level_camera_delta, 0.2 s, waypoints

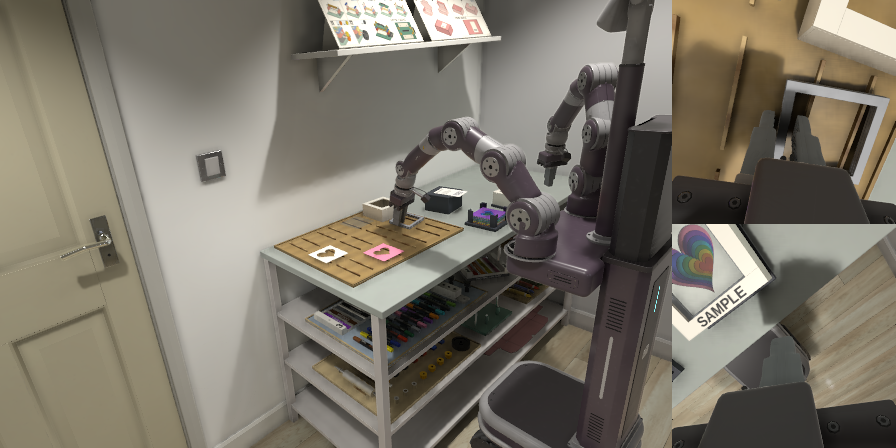R 774 531 1601, -3 99 10, 98 1 21, 0. L 189 610 1529, -13 96 24, 70 -8 71, 19. Base. Camera 1445, -3 37 93, 100 8 0

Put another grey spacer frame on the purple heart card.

R500500500 L500500500
